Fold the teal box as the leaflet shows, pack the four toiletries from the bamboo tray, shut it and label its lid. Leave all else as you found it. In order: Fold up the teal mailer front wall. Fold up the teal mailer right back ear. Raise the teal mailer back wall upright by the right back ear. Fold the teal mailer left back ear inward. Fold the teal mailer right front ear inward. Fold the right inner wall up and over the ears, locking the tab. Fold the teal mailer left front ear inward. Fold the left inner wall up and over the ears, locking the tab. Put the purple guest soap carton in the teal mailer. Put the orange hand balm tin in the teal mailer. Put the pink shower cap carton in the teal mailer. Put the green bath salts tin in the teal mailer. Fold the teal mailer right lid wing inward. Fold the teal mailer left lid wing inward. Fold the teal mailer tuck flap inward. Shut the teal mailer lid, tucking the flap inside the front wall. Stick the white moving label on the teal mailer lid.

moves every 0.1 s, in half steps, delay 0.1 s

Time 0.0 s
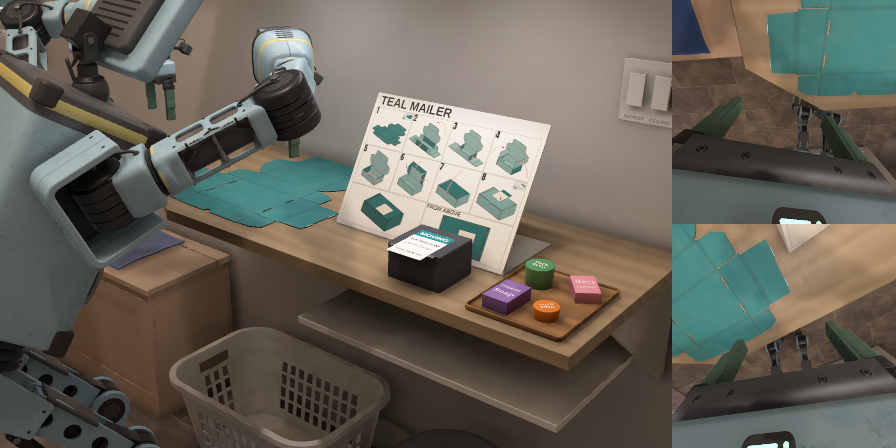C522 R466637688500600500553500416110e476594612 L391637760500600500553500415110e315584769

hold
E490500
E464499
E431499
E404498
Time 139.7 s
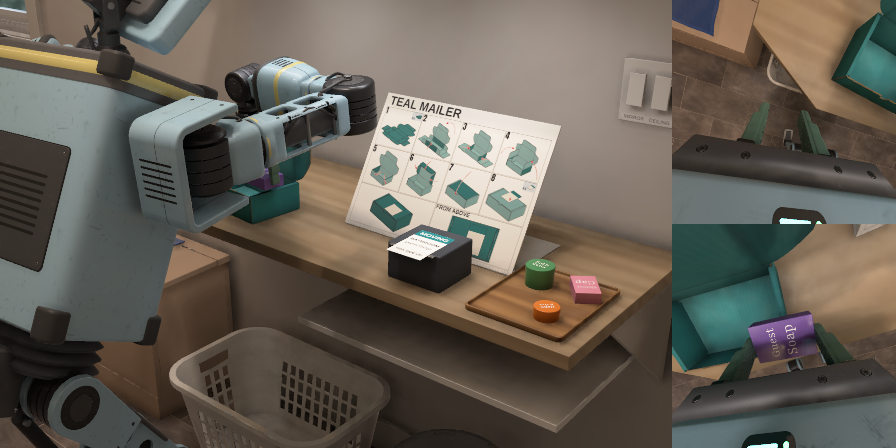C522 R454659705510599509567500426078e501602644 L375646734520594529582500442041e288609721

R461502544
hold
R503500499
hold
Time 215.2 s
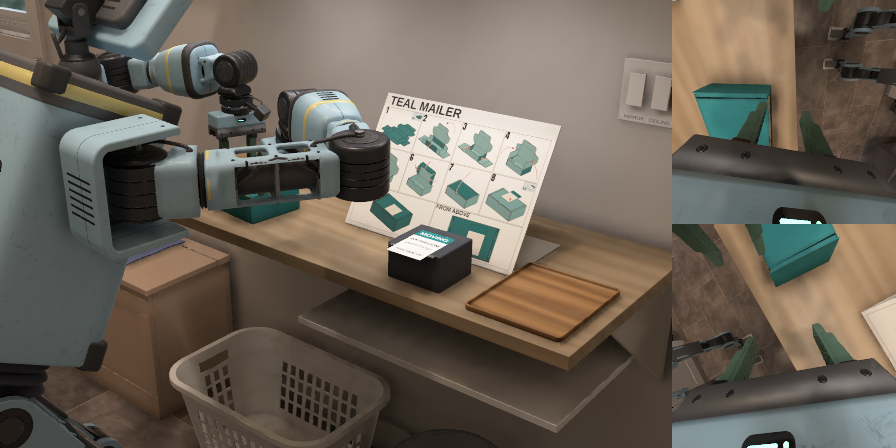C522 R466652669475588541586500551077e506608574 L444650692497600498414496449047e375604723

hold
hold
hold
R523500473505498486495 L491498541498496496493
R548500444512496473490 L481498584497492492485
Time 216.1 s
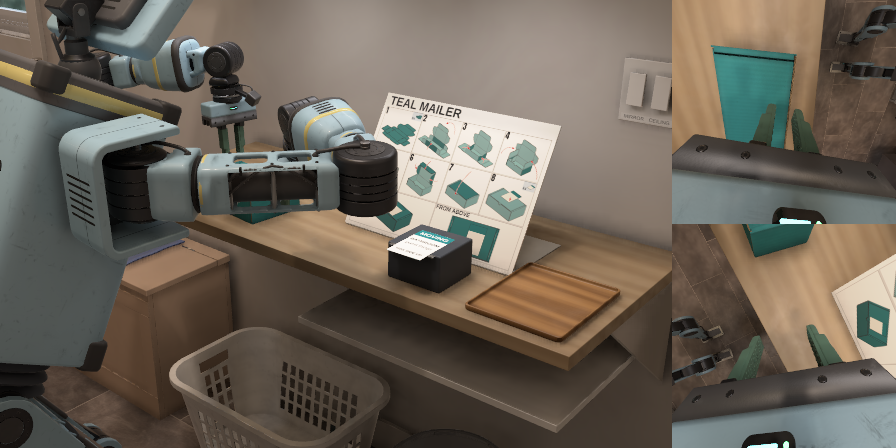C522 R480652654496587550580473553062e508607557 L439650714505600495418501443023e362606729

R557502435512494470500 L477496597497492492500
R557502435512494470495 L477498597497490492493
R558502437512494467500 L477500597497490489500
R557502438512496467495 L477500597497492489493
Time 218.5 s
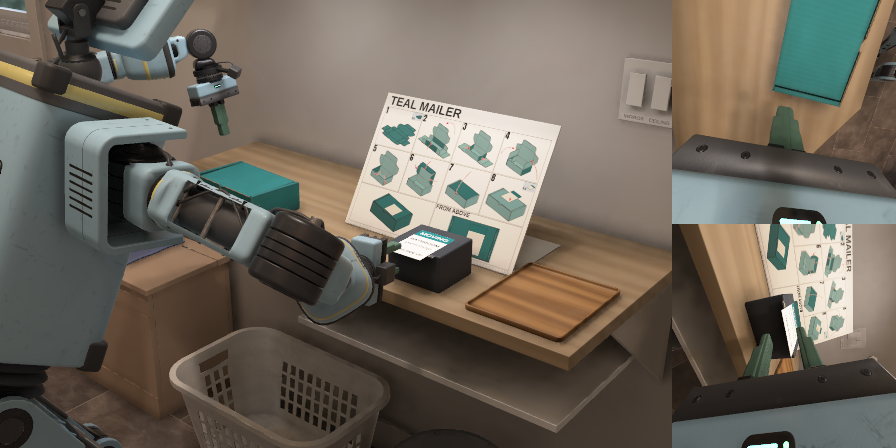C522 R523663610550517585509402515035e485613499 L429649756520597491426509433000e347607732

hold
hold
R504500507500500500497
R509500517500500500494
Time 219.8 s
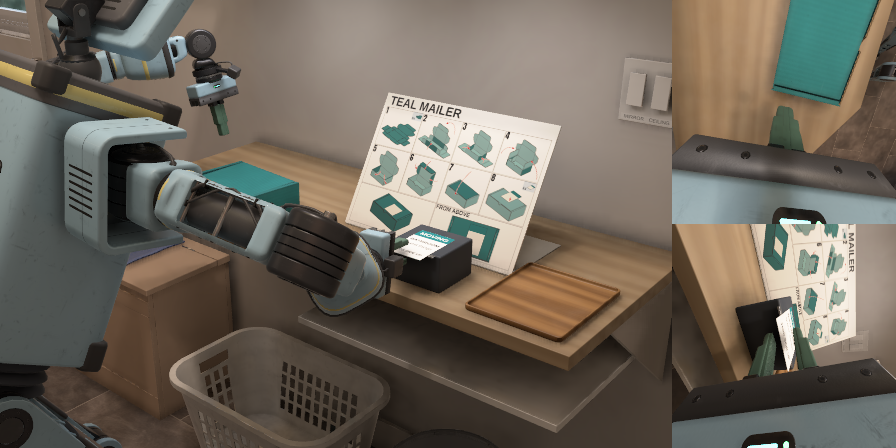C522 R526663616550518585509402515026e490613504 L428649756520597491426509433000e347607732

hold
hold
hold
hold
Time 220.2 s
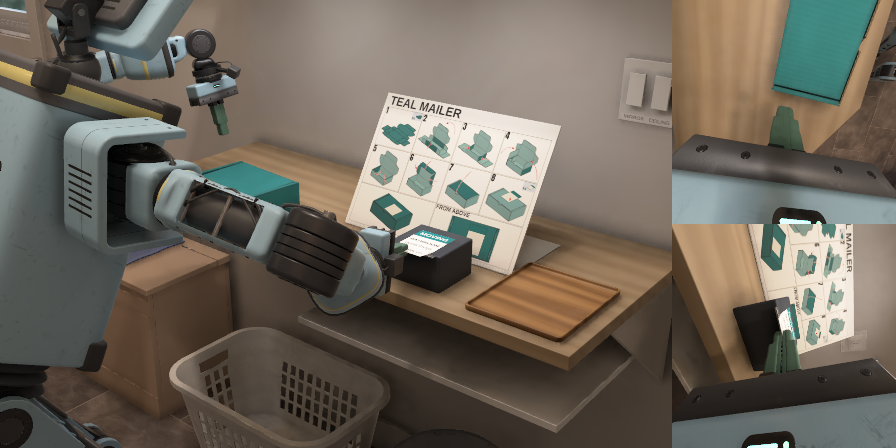C522 R527662617550517585509401514000e490613504 L428649756520597491426509433000e347607732

hold
hold
R500498500
R500488500
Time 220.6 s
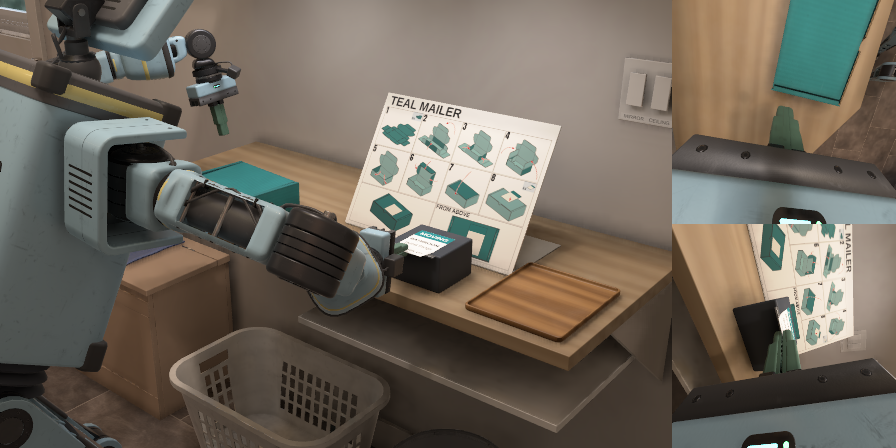C522 R527662617550516585509401514000e490613504 L428649756520597491426509433000e347608732

R500472500
R501460501
R500452503
R497450503
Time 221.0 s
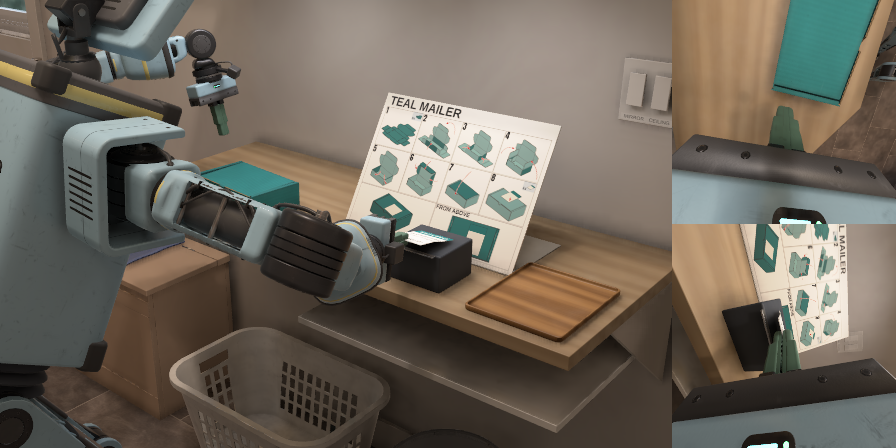C522 R527656617550518585509402515000e488612502 L428649756520597491426509433000e347608732

R493464504
R488480513
R474490530
R460494548500502500500
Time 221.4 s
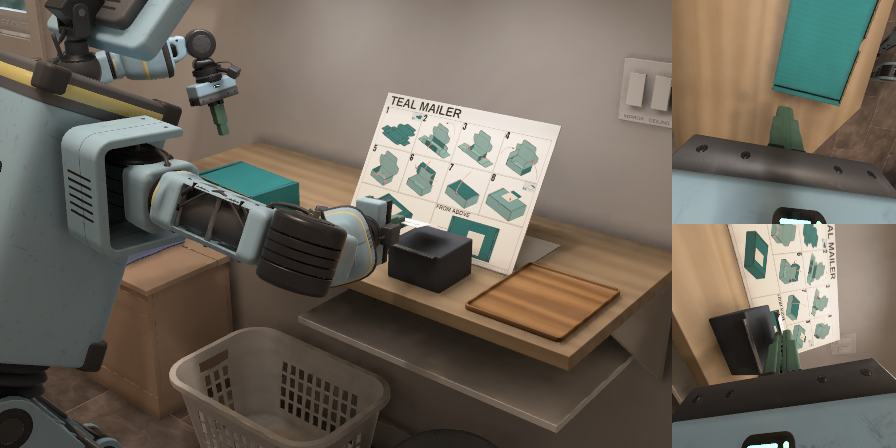C522 R524649619550518585509402515000e486611500 L428649756520597491426509433000e347607732

R450500560
R443502568500502500500e553500578
R441502571500502500500
R441500571501504499500
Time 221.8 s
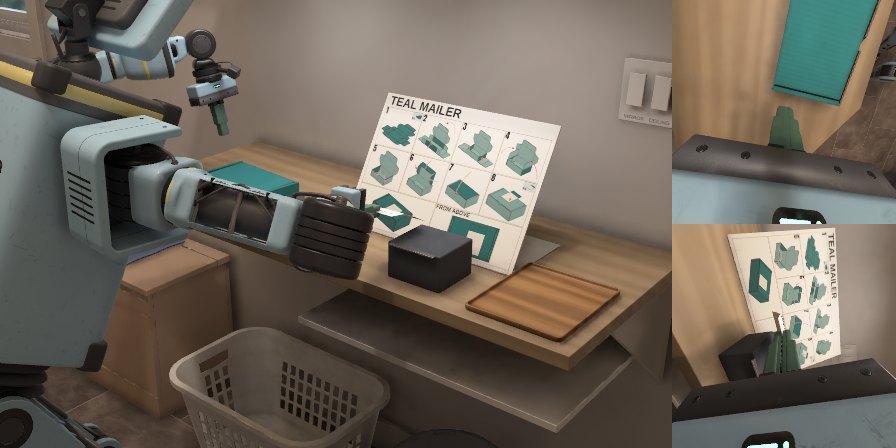C522 R513649633551518584509402515000e496612512 L428649756520598491426509433000e347608732

R438504571
R439500572501502501500
R441500571e526508617
R441502571500502500500
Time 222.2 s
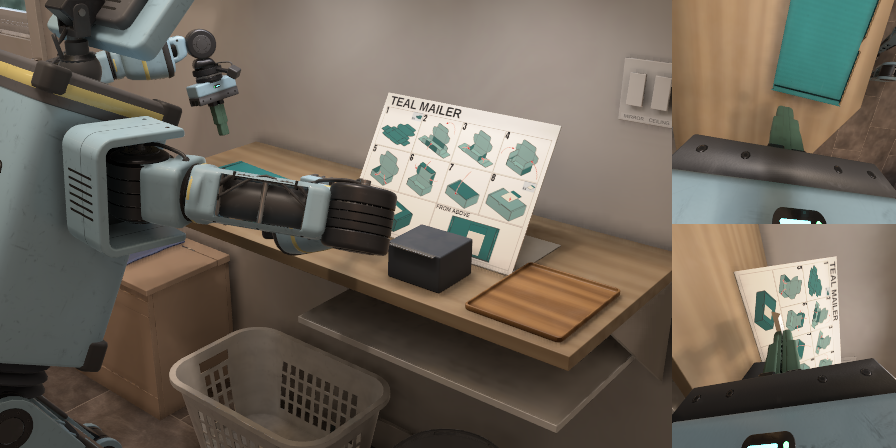C522 R499649648553517583510401514000e505615535 L428649756520598491426509433000e347607732

R441502571499504499500
R441502571
R441502571500502500500e490516612
R441504568e481514609
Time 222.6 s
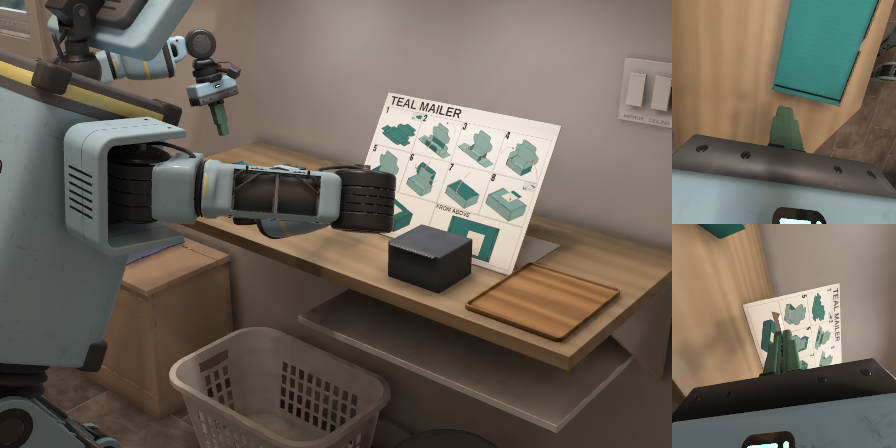C522 R486649664555518582509402515000e507618562 L428649756520598491426509433000e347608732

R439504569500502500500e473518607
R439506569500504500500e465522603
R441504571e460520594
R439506569e454520589
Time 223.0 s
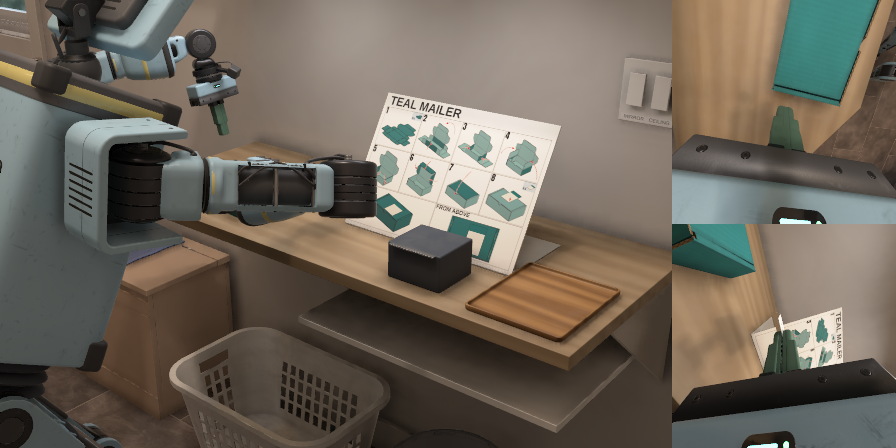C522 R473650680557517581510402514000e501622586 L428649756520598491426509433000e347607732

R439506569500502500500e449518585
R439506569e444518579
R439506569500502500500e441514573
R439506569500502500500e436512569
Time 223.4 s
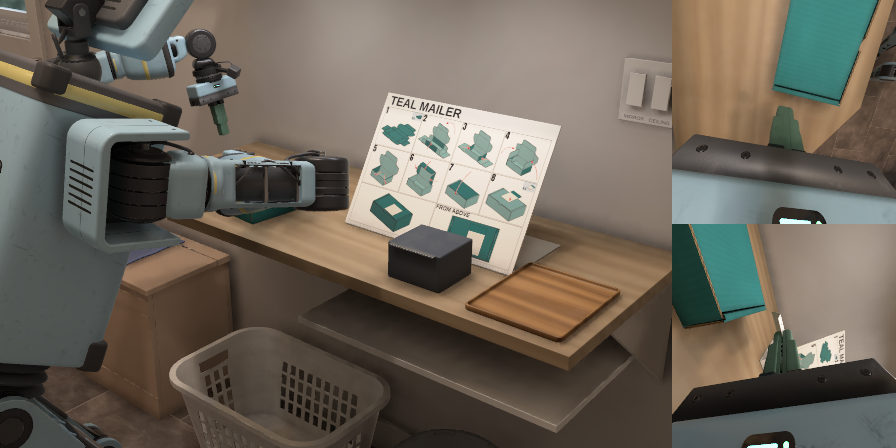C522 R459652695558517580510401514000e490626604 L428649756520597491426509433000e347607732

R439506569500502500500e432512565
R439506569e431512561
R439508569499502501500e426510557
R445506563e429506548
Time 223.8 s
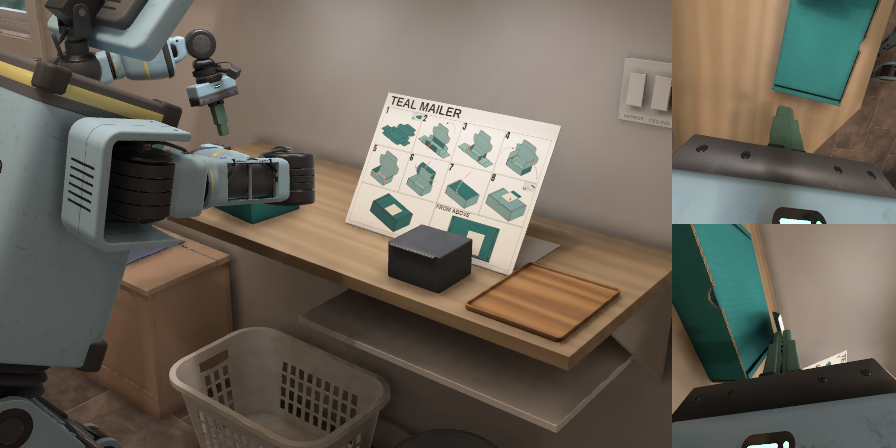C522 R446653711559517579510402514000e475629619 L428649756520598491426509433000e347608732

R465502539
R489502512501500501500
hold
hold
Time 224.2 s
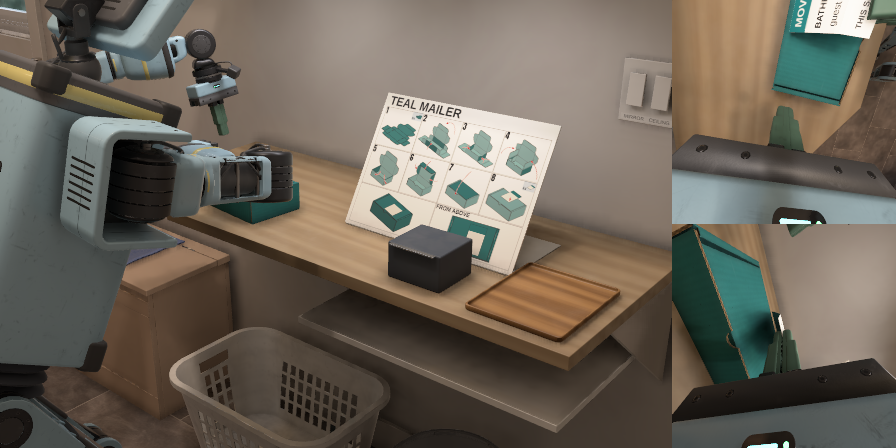C522 R439654718560518578511402514000e465630626 L428649756520597491426509433000e347608732

hold
hold
R496508504 L528508471502500507500
R492518506500502500500 L554514441505500513500
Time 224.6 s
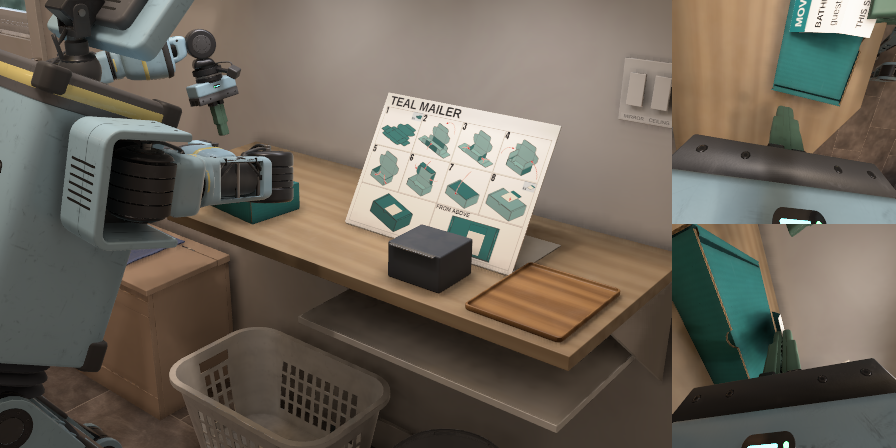C522 R439654718560518578511402514000e465630626 L429649756520598491427508433000e347608732

R493522502 L565516429507500515500
R494522497 L562516432507498515500
R493520496 L562516432507500515500e574492477
R496520496 L559516435506500514500e577490474
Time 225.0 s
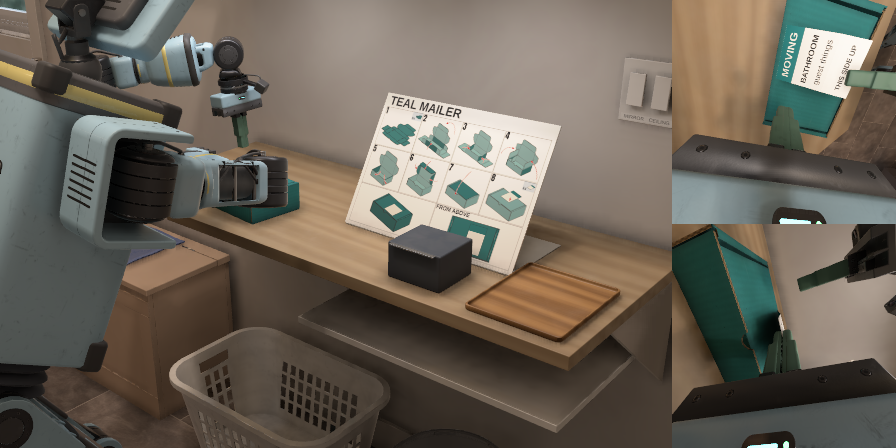C522 R438659718561518578511402514000e462633626 L443653741508600496426503433000e361608729

R497516497 L547514448506500511500
R497512497 L532516464503500508500
R497504500 L518516481
L508522491
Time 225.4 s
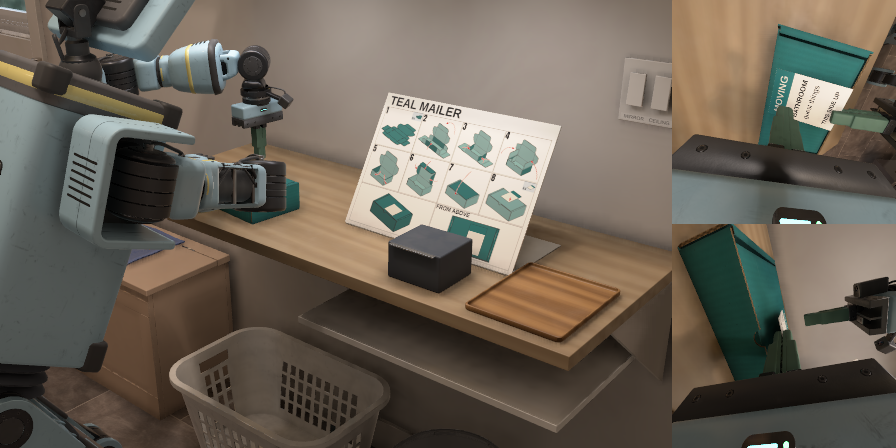C522 R437662717561518578511402514000e462635626 L452656730500600499426500433000e375607724

L503530497
L501534499
L500522500
L500506500
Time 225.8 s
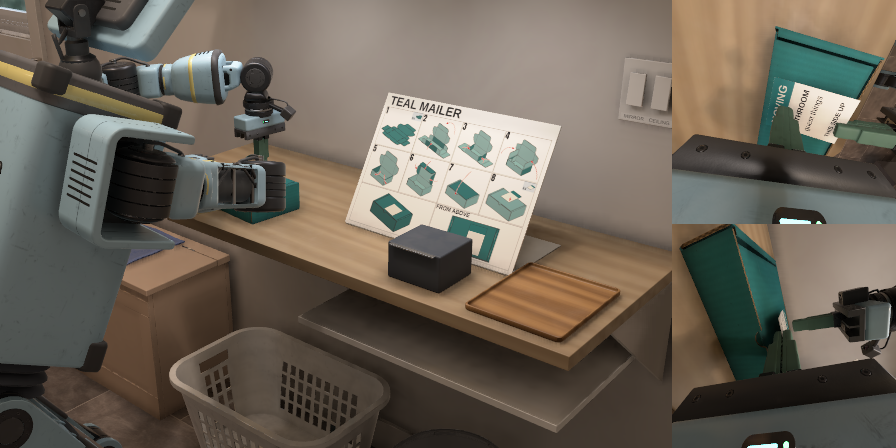C522 R437662717561518578511402514000e461635626 L453663730500600499426499433000e376610723

L500500500
hold
L500502500501500501500
L499508501
L497516500
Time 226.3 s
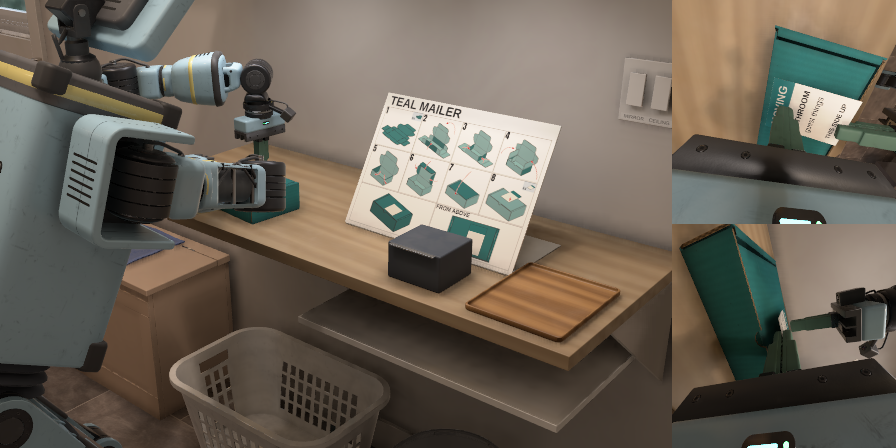C522 R437662717561518578511402514000e461635626 L453663730500600500426500433000e376611723

L497522500
L499520501
L499518501
L499518501501500501500
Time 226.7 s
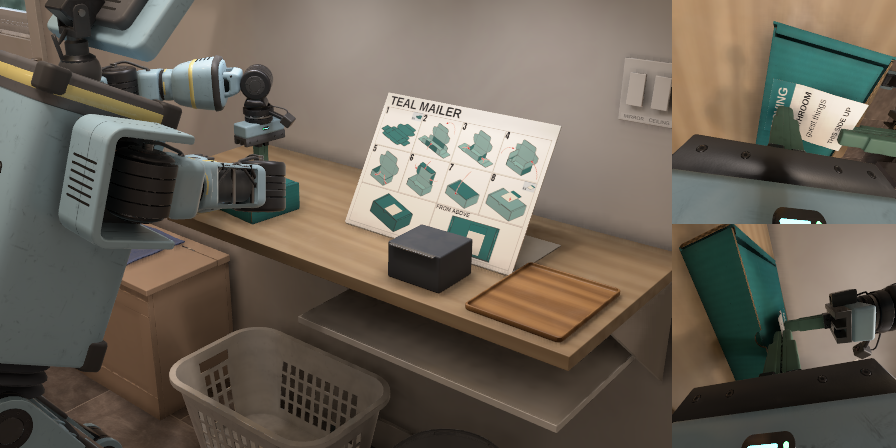C522 R437662717561518578511402513000e461635626 L452666730500600500426500433000e375612723

R500502500499500499500 L499516501
L499514501
R500500500 L499512501
hold
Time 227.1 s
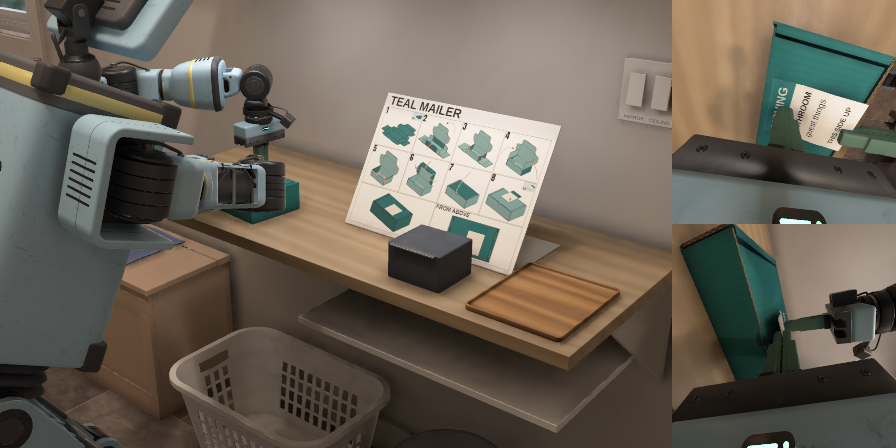C522 R437662717560518578511402514000e462635626 L452666730500600501426501433000e375612723

hold
R500494500500500500515
R500490500
R500492500
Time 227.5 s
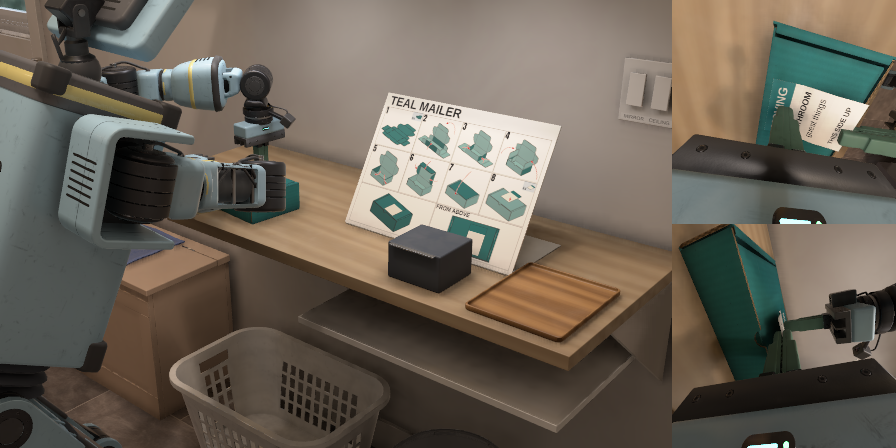C522 R437661717560518578511402513004e462635626 L452666730500600500426500433000e375612723

R497496497
R487498485 L500510500
R477498469499500499504
R474496467e499498501
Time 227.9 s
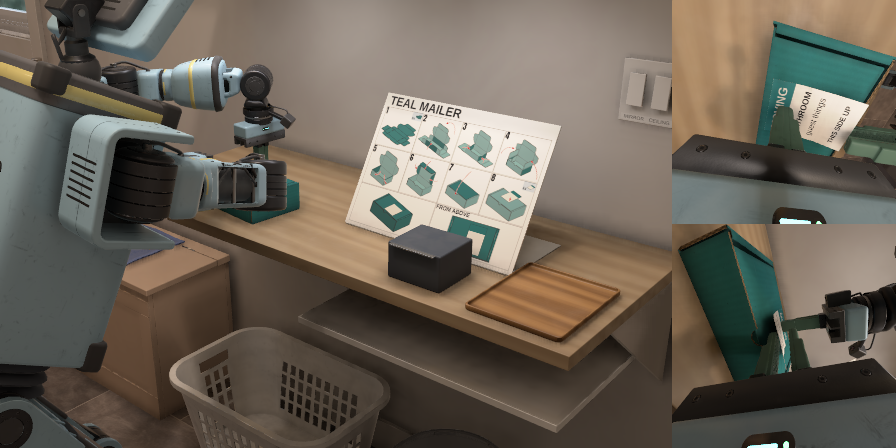C522 R436660716560518578511402514015e462635626 L452666730500600501426500433000e376612723

R475496468500500500521e496498502
R475494471e496500502 L499500501
R478492474 L497490500
R487494485 L483484486
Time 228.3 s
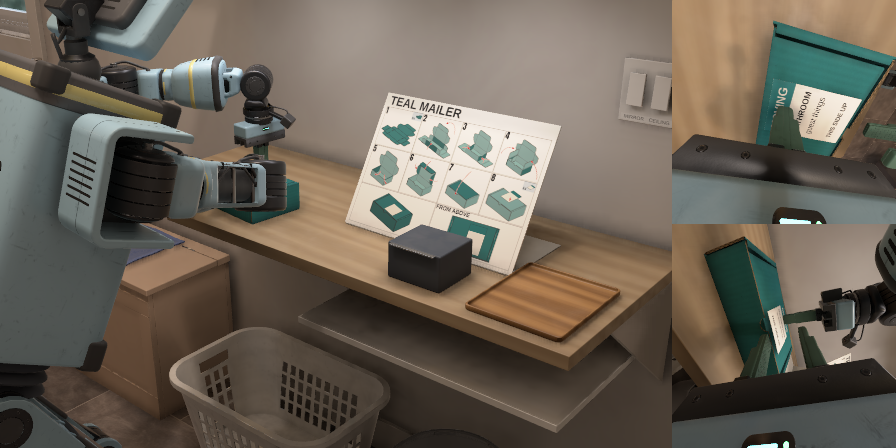C522 R430659708560518578511402514040e462635626 L452666730500600501426500433000e376612723

L470486471
L468500470
L474512475
L486520486
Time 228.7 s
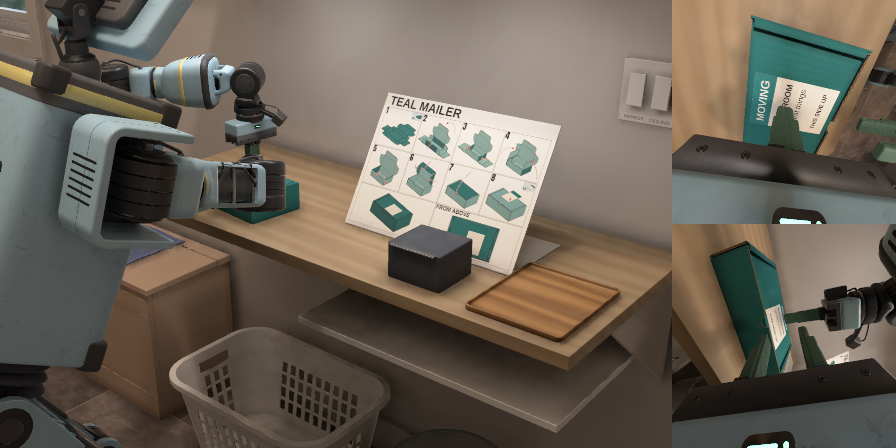C522 R428658706560518578511402514040e462635626 L447664725500600501426500433000e370612726

L496520496
L500512500
L500508500
L500498500
